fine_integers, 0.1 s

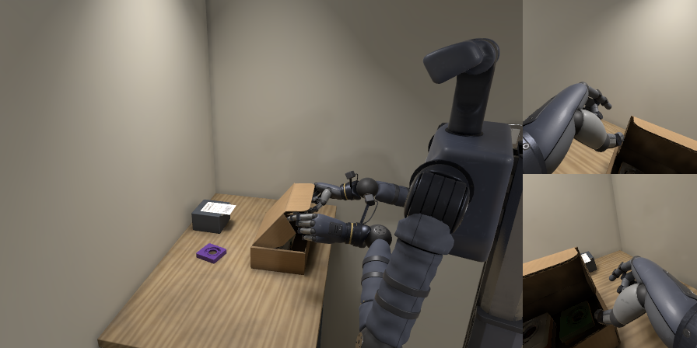R 508 -175 970, 54 61 -59, 83 -49 25, 39, tips 15 9 125, 15 84 126, 6 43 74, -10 40 66, -22 40 59. L 423 82 1053, 93 -21 -30, -34 -78 -52, 31, tips 15 -15 125, 15 -78 126, 6 -43 74, -10 -40 66, -21 -39 59. Base. Camera 31 1006 1618, 45 -81 -39, -87 -48 0
50755,-17527,97001,-21771,-14340,-12832,3928,1518,948,12471,1481,8417,12554,644,4334,7413,-1020,4017,6591,-2171,3958,5926,42290,8172,105305,-21832,9249,-17169,3055,1524,-1512,12464,1491,-7824,12567,576,-4311,7379,-1009,-4014,6609,-2116,-3936,5945,0,0,0

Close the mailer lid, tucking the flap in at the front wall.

52191,-18186,96624,-22407,-15348,-10777,3971,1525,915,12469,1484,8443,12554,569,4336,7393,-1027,4020,6531,-2094,3958,5881,43129,8599,108247,-20680,10463,-16751,3068,1534,-1534,12464,1488,-7828,12564,620,-4317,7364,-1018,-4011,6588,-2148,-3939,5877,-6,1,2
